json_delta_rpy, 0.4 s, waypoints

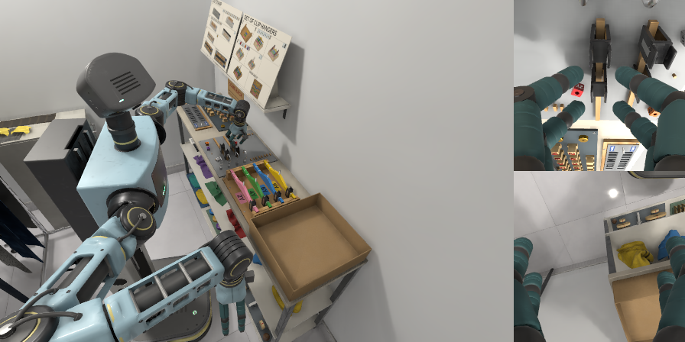R 290 -375 215, 0 0 -100, 0 100 0, 112, tips 19 -66 131, 19 66 131, -19 66 131, -19 -66 131. L 427 463 91, -7 24 -97, -96 -29 0, 26, tips 19 21 131, 19 -21 131, -19 -22 131, -19 21 131. Base. Camera 260 -618 874, 20 71 -67, 98 -20 7

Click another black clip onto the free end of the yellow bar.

{"right": {"position": {"x": 0.0, "y": -0.1, "z": -0.1}}, "left": {"position": {"x": 0.0, "y": -0.6, "z": -18.1}, "rotation": {"roll": 0.3, "pitch": 0.2, "yaw": -1.1}, "thumb": {"thumb_x": 0.0, "thumb_y": 0.2, "thumb_z": 0.0}, "index": {"index_x": 0.0, "index_y": -0.4, "index_z": 0.1}, "middle": {"middle_x": 0.0, "middle_y": -0.2, "middle_z": 0.2}, "ring": {"ring_x": 0.0, "ring_y": 0.3, "ring_z": 0.0}}, "base": {"forward": -0.1, "left": 0.2, "turn_left": 0.0}}
